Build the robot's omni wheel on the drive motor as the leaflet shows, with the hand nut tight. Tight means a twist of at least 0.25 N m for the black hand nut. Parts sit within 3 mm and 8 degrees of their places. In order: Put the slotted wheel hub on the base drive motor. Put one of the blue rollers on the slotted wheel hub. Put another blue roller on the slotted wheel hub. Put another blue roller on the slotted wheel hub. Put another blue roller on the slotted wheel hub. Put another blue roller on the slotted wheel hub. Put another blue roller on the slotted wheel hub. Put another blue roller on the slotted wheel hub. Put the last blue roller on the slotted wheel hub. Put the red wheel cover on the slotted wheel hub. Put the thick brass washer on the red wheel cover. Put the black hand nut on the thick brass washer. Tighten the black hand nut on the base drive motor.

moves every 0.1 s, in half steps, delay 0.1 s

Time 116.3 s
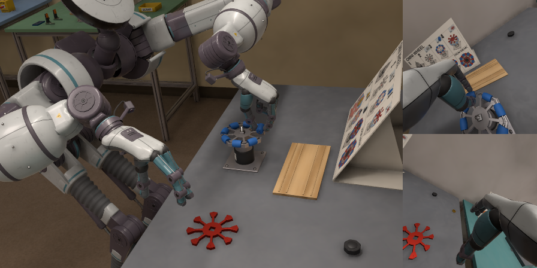C530 R458654453521594474573467440119t521486652i530630654m506630655e319644457 L521673544497600506404495528006t521461653i524425655m509445578e538607656

hold
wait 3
L499506502
L499512502497502501500
L500512500
L500508500
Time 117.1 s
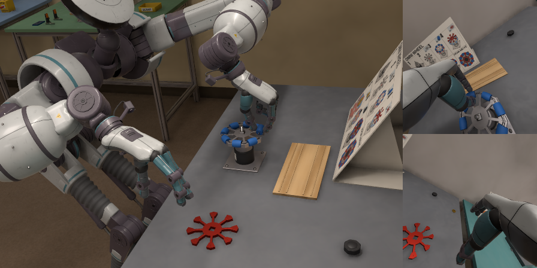C530 R458654453521594474573467440119t521486652i530630654m506630655e319644457 L521674544496600506404495529006t521461653i524425655m509445578e538609657

L498506496
L497506493
L499506497494500501500
L501506503488500504500
L502506508480500509500
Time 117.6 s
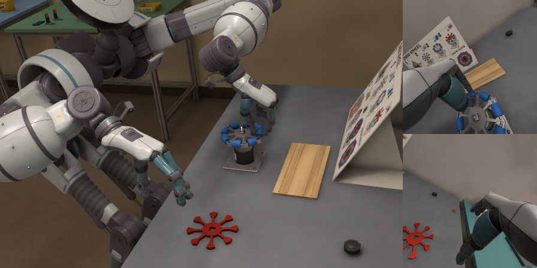C530 R458654452521594474573467440119t521486652i530630654m506630655e319644457 L521676543496600503404495529006t521461653i524425655m509445578e539611658

L505508510475500510500e504530561
L506508513472500511500
L504508512475500510500
L502506508484500507500
L501504503
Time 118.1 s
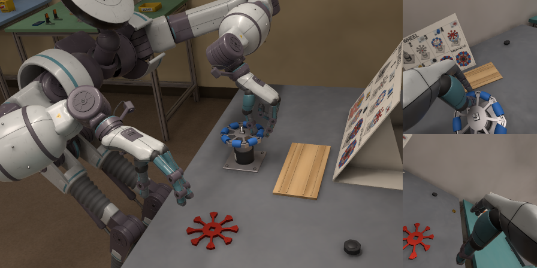C530 R458654453521594474573467440119t521486652i530630654m506630655e319644457 L521678545487598482405493530006t521461653i524425655m509445578e539619673

hold
hold
L500502500
hold
hold
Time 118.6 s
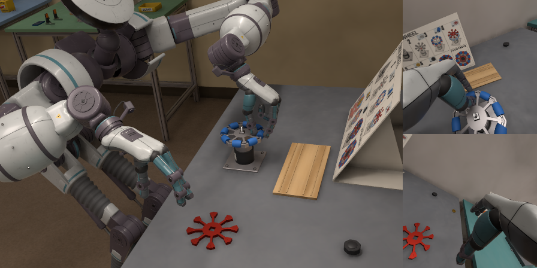C530 R458654453521594474573467440119t521486652i530630654m506630655e319644457 L521678545487597481405493530006t521461653i524425655m509445578e539620673

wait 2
Ri499500500m500492500
Ri496500500m500468494
Ri493500499m501438471
Ri493500499m502437445
hold
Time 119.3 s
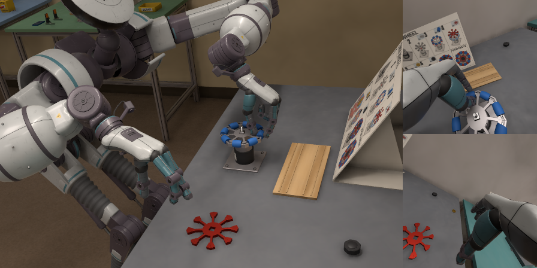C530 R458654453521594474573467440097t521486652i524629653m506579637e319644457 L521678545487597481405493530006t521461653i524425655m509445578e539620673

hold
Rm501497491
Rm501499493
hold
hold
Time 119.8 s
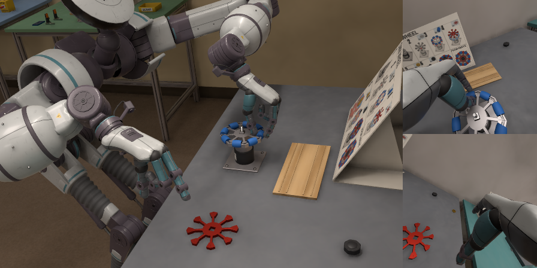C530 R458654453521594474573467440085t521486652i522629653m509555595e319644457 L521678545487597481405493530006t521461653i524425655m509445578e539620673

hold
R503506502t500502501i500491502 Lt501493498i501507498
R507514507502498501500t500505501i500488502 L500500500t500498499i500502499
R512520510t500508501i500486501 L501494498t500501500i500499500
R514524511502496501500t500510501i500489500 L500488500
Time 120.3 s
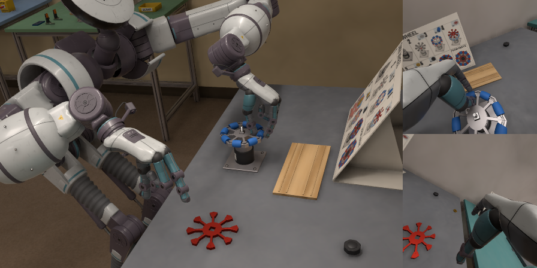C530 R460657454521595475573468440075t522490653i522617655m509555593e321648456 L521678545487597481405493530007t521462653i524424655m509445578e539619673

R518528516502496501500t500512501i500490500 L500478500t500501500i500499500
R519532519502494504500i500490499 L501470503
R522536521502494504500i500489493 L507462511t500502500i499498500e493476515
R523538519505494503500t500502498i501491490 L513454525500500496500t500505500i499494500m500500502
R524540522507492504500t500505499 L520452548500502486500t500508500i499491500m500501506
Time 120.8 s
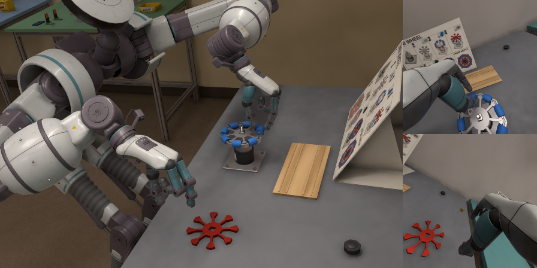C530 R465666459519596479577472443053t522503654i522599648m509555593e328658455 L523669547488597481405495530011t521465653i523421655m509445579e538615677

R524538522506492506500t500508499i501498493 L526454568501504477500t500507500i499492499m500501505
R524538522506492506500t500508498 L531456579500506469500t500504500m499501509e477486582
R525536520507492507500t500509492i500499498 L534456581500506467500m499500508e471484588
R525538520507492507500t500507492 L533456582502506466500i500499500m500500507
R525538520506492509500t500504493 L533456582501506468500m500500503
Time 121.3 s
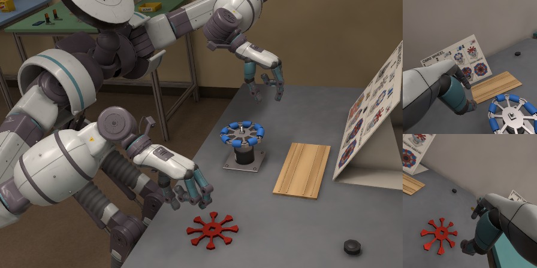C530 R472677465515598487583481448038t522517646i523596642m509555593e337669455 L533656570517597481409523535021t521471653i522413654m509446591e531612699

R525540520508492510500t501504495i500499500 L535456583504508472500m500500502
R525536520510492511500t500504500i501496499m500500499 L537456585505508477500e452510602
R525538520510494511500t500500499i500500499m499500500 L538454583506506483500e449510596
R525538520508494510500t500501500i500499500m500500499 L539452581506506487500
R523538517506494509500t501500496i500502501m500500501 L539452581509506494500e453534579
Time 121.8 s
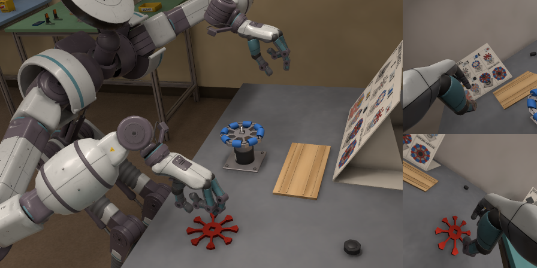C530 R478687471506600495588493453034t522520643i523595641m508555592e348678455 L543643592532593484417536543022t521471653i522413655m508446592e519616725

R520538517507494507500 L540454582510504499500
R516534512506496506500i500501500 L540454582509504501500
R511532509 L539452577508504503500
R506526506501498503500 L530460564506502502500
R503520502 L522470547
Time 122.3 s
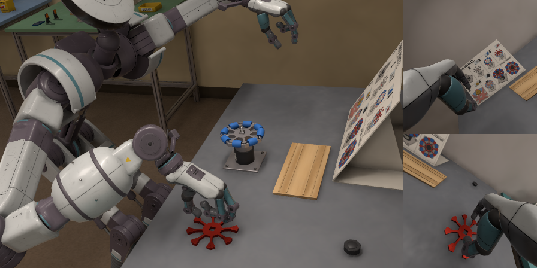C530 R481696474502600499589498455034t523520640i523596641m508555593e353683456 L552632612531594489418532548022t521471653i522413655m508446592e507623740

R500512500 L515484526
hold
hold
hold
hold
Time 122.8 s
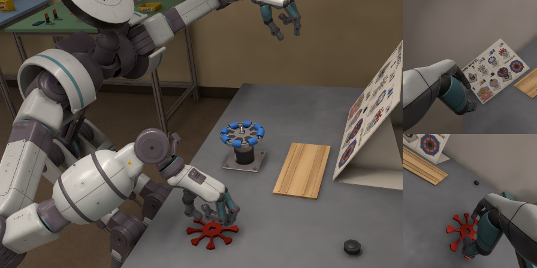C530 R481697474502600499589498455034t523520640i523596641m508555593e352683456 L554631614531594490418532548022t521471653i522413655m508446592e505623742

L490510482497500501500t501498500i500501500
L480520461494498501500t500495500i500504500
R501500498 L470532439492498502500
L464540425489498502500i500504500
L461544419487496501500t500497500
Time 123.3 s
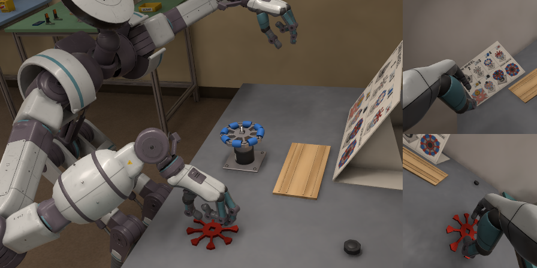C530 R481696474502600499589498455034t523520640i523596641m508555593e353683456 L547638600530594484417534544015t521467653i523417655m508446592e512622735

L461544416489494502500t500499500i500501500
L459542415492494505500t500499500i500502500
L460540413498492506500i500501500
L460540413504492509500e561476385
L461540412510490514500e557466368
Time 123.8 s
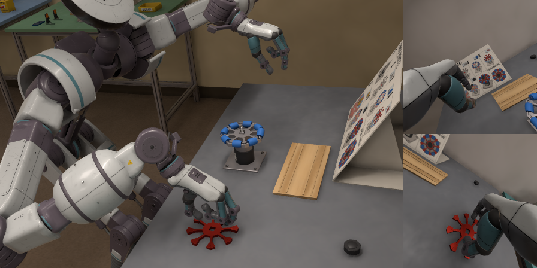C530 R481696474501600499589498455034t523520640i523596641m508555593e353683456 L537648579526595482413531537013t521466653i523418655m508446592e527619711

L462538410516490515500e551464352
L461540409523490517500e544468344
L462540410526488519500e535476340
L465540414528488520500e523480344
L465544417528490520500e511480355
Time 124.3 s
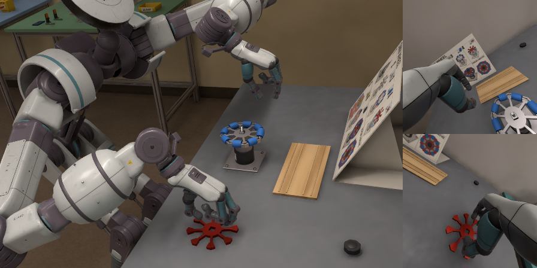C530 R481697474501600499589498455034t523520640i523596641m508555593e353683456 L527659556511599504406509532013t521466653i523418655m508446592e538611671

L469542421524492518500e496462372
L475542442516494512500e494476411
L485538464506496506500e497496448
L494526487e499506476
L499508497500500500500e502506494
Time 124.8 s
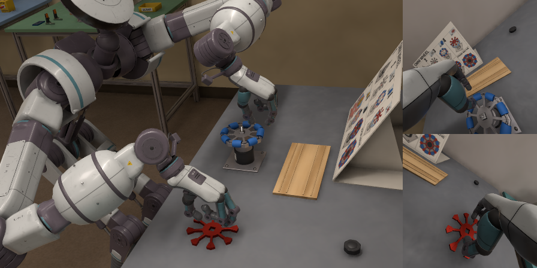C530 R481696474502600499589498455034t523520640i523596641m508555593e352683456 L521669544501599517404496527013t521466653i523418655m508446592e538607649

Le502506501
hold
hold
hold
hold
L501512498
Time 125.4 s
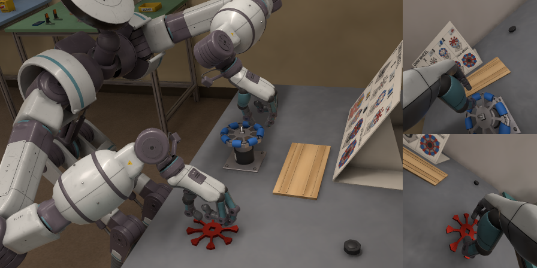C530 R481696474502600499589498455034t523520640i523596641m508555593e353683456 L521669544501599517404496527013t521466653i523418655m508446592e538608649

L502520497503498499500
L501522498
L499518497
L498518499
L500516500e499500494
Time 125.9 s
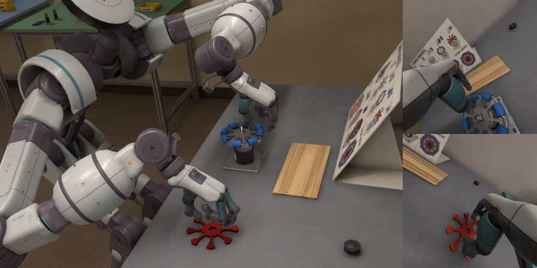C530 R481696474502600499589498455034t523520640i523596641m508555593e353683456 L521674543501598518404496526013t521466653i523418655m508446592e538611647

L500516500
L500514500
L500512500
hold
Lt501501500
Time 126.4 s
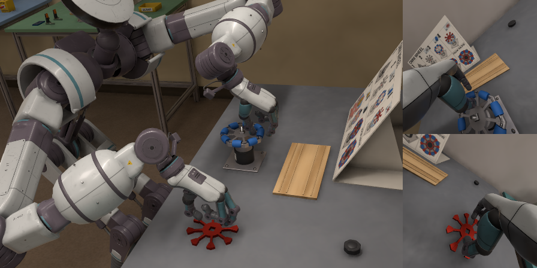C530 R481697474502600499589498455034t523520640i523596641m508555593e352683456 L521677543501598518404496526013t521465653i523418655m508446592e538611647

Lt500496500i500503500
Lt500495500i500504500
Li500505500
Lt500501500i500505500
Li501505500
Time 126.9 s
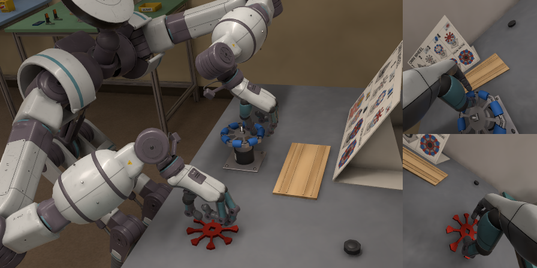C530 R481696474502600499589498455034t523520640i523596641m508555593e352683456 L521677543501598518404496526008t521463654i523423655m508446592e538611647

Li500502500
Lt501494499i501503499
Lt501490498i501505498m500500497
Lt501488497i501508497m500501496
Lt501490498
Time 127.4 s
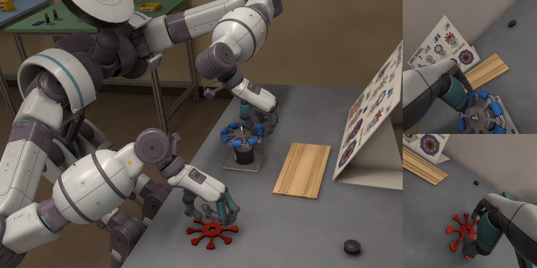C530 R481696474502600499589498455034t523520640i523596641m508555593e352683456 L521677543501598518404496526005t521461653i524425654m509446589e538611647

L500498500i501509498m500500496
L500492500m500500496
L499488502497500501500m500500496
L500486504491500504500m500500496
L501486506487500506500
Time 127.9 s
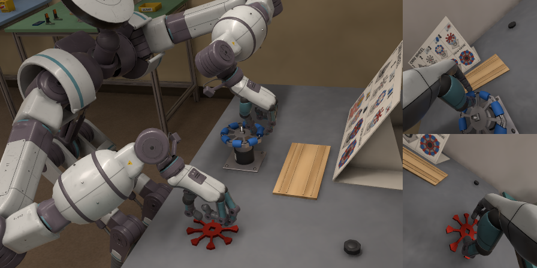C530 R481697473502600499589498455034t523520640i523596641m508555593e352683456 L521675543500599515404496527005t521461653i524425655m509446584e539611649

L503486507485500505500m500500496
L501488506488500504500
Lm500499497
hold
hold
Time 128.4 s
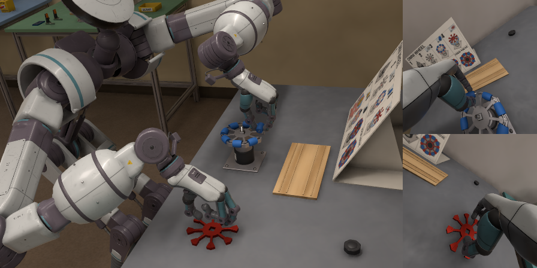C530 R481696474502600499589498455034t523520640i523596641m508555593e352683456 L521673544497600507404495527006t521461653i524425655m509445579e539613655

Lm500499499
L500500500
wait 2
L500506500494500501500
L499512502491498504500
L501512503
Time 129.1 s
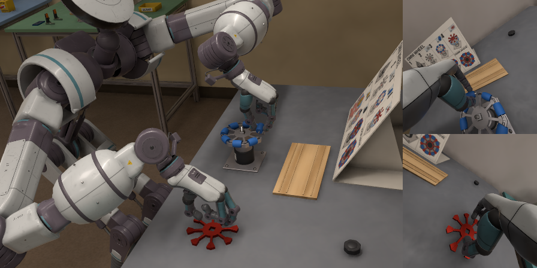C530 R481697473502600499589498455034t523520640i523596641m508555593e352683456 L521674544496600505404495527006t521461653i524425655m509444579e539614657

L500508500496500502500
L499506494
L497506493
L499506497494500501500
L501506503488500504500
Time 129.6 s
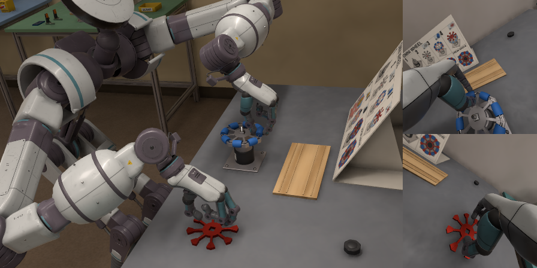C530 R481697473502600499589498455034t523520640i523596641m508555593e352683456 L520676543495600501404495527006t521461653i524425655m509444579e540616658

L504508509481500507500e502518546
L504508512476500508500
L504508512473500509500
L505508510475500510500
L503508507484500507500
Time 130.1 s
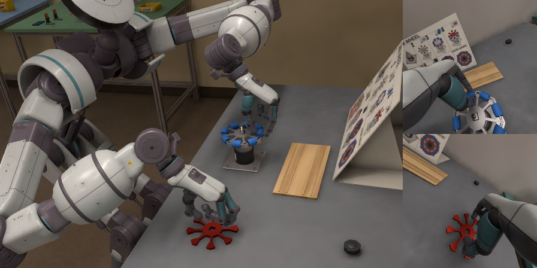C530 R481696474502600499589498455034t523520640i523596641m508555593e352683456 L521678545488597481404493528006t521461653i524425655m509444579e540624672

L501504503
hold
hold
hold
hold
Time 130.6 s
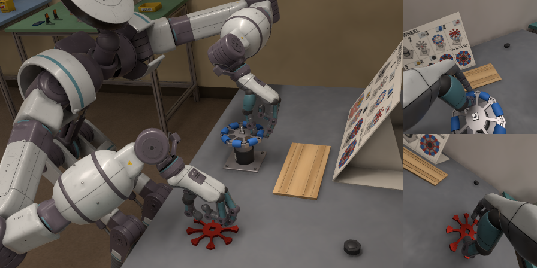C530 R481696473502600499589498455034t523520640i523596641m508555593e352683456 L521678545487597478404493528006t521461653i524425655m509444579e540625674

Lt501495499i501504499
Lt499500500i500500501
Lt500501500i500499500
hold
Lt500501500i500500499
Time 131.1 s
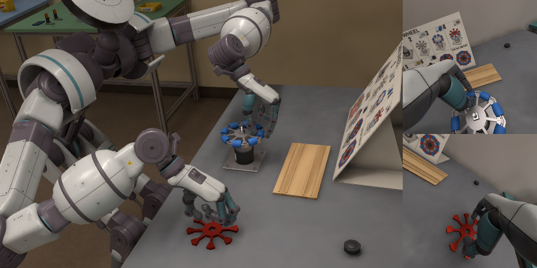C530 R481696474502600499589498455034t523520640i523596641m508555593e353683456 L521678545487597478404493528008t521463654i524423656m509444579e540625674

Lt500501500i499499500
Lt500505500i499495500
Lt500504500
Li500497500
Lt500503500
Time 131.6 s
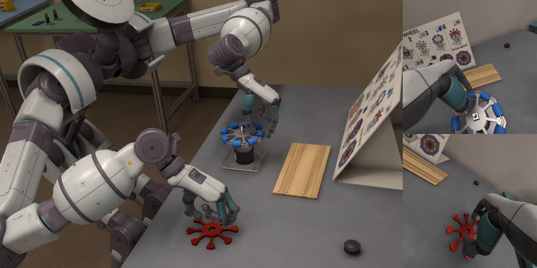C530 R481696474502600499589498455034t523520640i523596641m508555593e353683456 L521678545487597478404493528013t521465653i523419655m509444579e540625674

hold
L500496500t500503500
L500490500
L499482502t501503500
L499474502t501502500
L500466500t501500500m500501503e497478501
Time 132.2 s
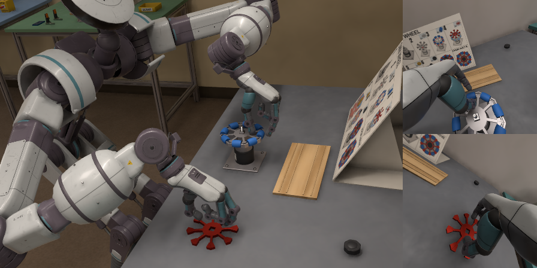C530 R481696474502600499589498455034t523520640i523596641m508555593e353683456 L521676545487597478404493528016t521468653i523419655m509444579e540624674

L504460505t500501500i499496499m500500507e496474507
L507454516t500503500i499494499m500500507e494476520
L515454536501502491500t500503500i499495500m500500504e492482540
L524452555501504479500t500502500m500500503e485476557
L530460573503504473500m500500503e482484574
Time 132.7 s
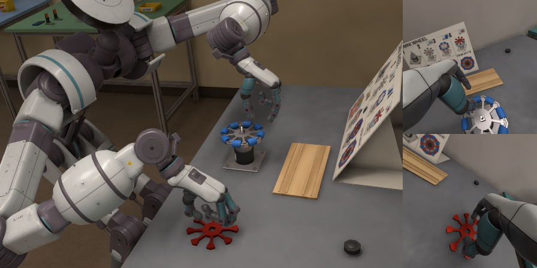C530 R481696473502600499589498455034t523520640i523596641m508555593e352683456 L524664550491597479404497529022t521471653i522413655m509445586e537618682

L531462579503506469500e478490583
L533462580502506466500m500500503e473492587
L534460581504508464500m500500503e468496588
R500500500 L533458582504508467500e463502592
L535458583505508473500m500500502e457504598
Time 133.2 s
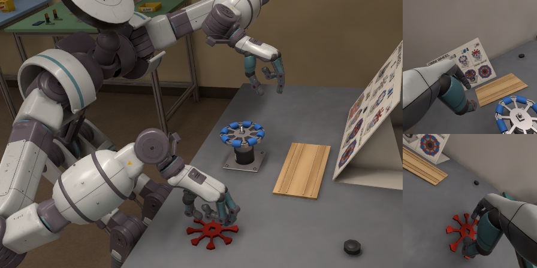C530 R481697474502600499589498455034t523520640i523596641m508555593e352683456 L535652574521596481411527536022t521471653i522413655m509445591e530616706

L537458585506508480500m500500502e450510601
L539458584507506485500e449514593
L539456584508506491500e445514591
L540454582509506496500
L540454582510506499500
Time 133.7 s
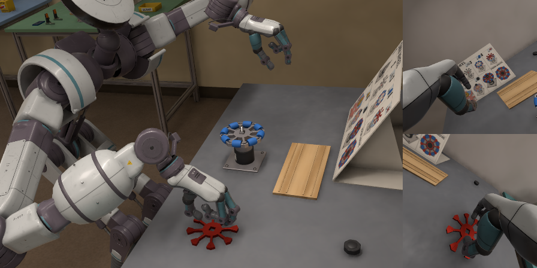C530 R481696474502600499589498455034t523520640i523596641m508555593e352683456 L544642594532593485417535543022t521471653i522413655m509445592e515620730

L541456581509504501500
L538460571506502502500
L530466557504502500500
L517478537
L507490516502500501500
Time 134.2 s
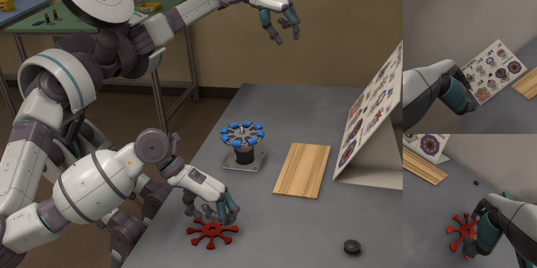C530 R481696474502600499589498455034t523520640i523596641m508555593e352683456 L553631613531594489418533548022t521471653i522413655m509445592e506624742

hold
L501500498
hold
hold
hold
R496508495500502500500
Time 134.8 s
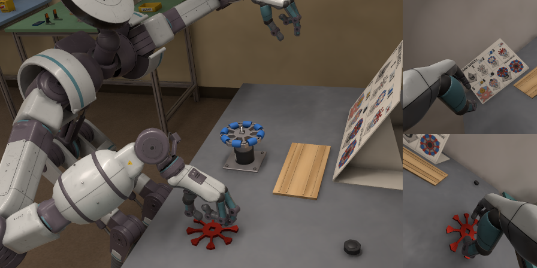C530 R481696474502600499589498455034t523520640i523596641m508555593e352683456 L554631614531595490418532548022t521471653i522413655m509445592e506624742

R494518491501504498500
R494522494
R497520498
R500516500
R500514500t500501497i500499497
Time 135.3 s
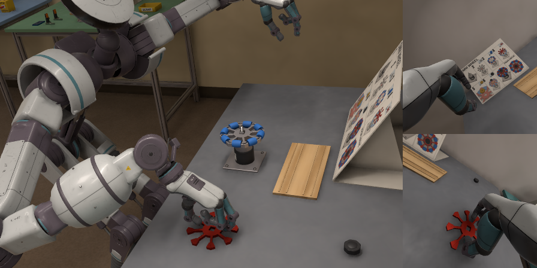C530 R480701472502600499589497454034t523520640i523596641m508555593e349684457 L554631614531595490418532548022t521471653i522413655m509445592e506624742

R500512500t500503498i500498500m500500499
R500508500t501509499i501492499m500500497
R500506500t501502496i501498496m500500499
R500506500t501504500i501496498m500500499
R500508500m500500497
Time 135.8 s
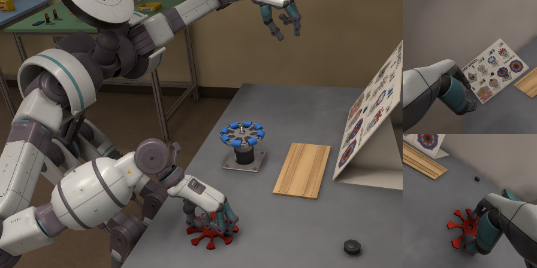C530 R480704472502600499589498454027t524525636i524591637m508555592e349684458 L554631614531595490418532548022t521471653i522413655m509445592e506624742

R500506500t500503499i500497499m500500496
Rt500500499i500500499
hold
R500504500t500500499i500499499m500500499
hold
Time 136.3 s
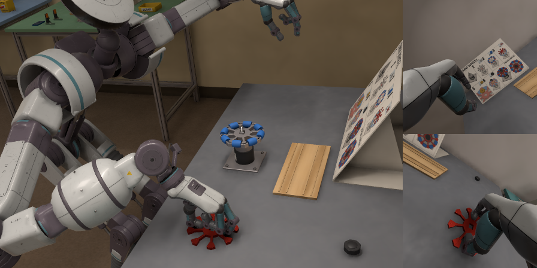C530 R480704472502600499589497454026t524526635i524591636m509555587e348685458 L554631614531595490418532548022t521471653i522413655m509445592e506624742

Rm500500499
Rt501503498i501497498m500500498
R500500500m500500497
Rt501506498i501494498m500500498
R500498500
R500496500t500505499i500495499
Rt500504499i500497499m500500501
R500496500m500500502
